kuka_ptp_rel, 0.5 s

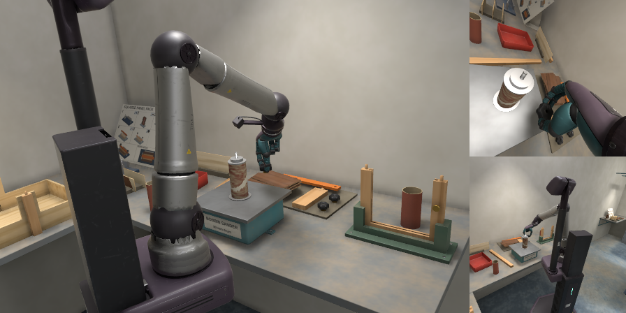R joints -35 12 -19 107 47 46 -81, 443 233 999, -1 0 -100, 36 93 0, 30, tips 15 24 124, 24 69 125, 6 68 125, -10 42 56, -22 41 51. Torso joints 619. Base. Camera -180 -762 1427, 44 84 -32, 87 -49 -9

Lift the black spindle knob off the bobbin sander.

PTP_REL {A1 1.20, A2 5.39, A3 1.09, A4 3.38, A5 10.13, A6 -4.91, A7 -11.17}
GRIP(14.9)
